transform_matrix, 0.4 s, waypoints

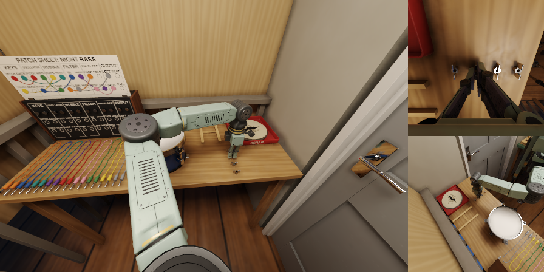R 656 -290 32, 0 0 -100, -98 20 0, 4. Head -16 39. Camera 238 -24 532, 75 -21 -63, -28 -96 0
matrix: -0.196 -0.981 0.001 0.656 -0.981 0.196 -0.001 -0.290 0.001 -0.001 -1.000 0.032; gripper: 0.004
head: -0.280 0.680

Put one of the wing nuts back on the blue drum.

matrix: -0.130 -0.992 -0.003 0.693 -0.992 0.130 0.006 -0.217 -0.005 0.003 -1.000 0.147; gripper: 0.000
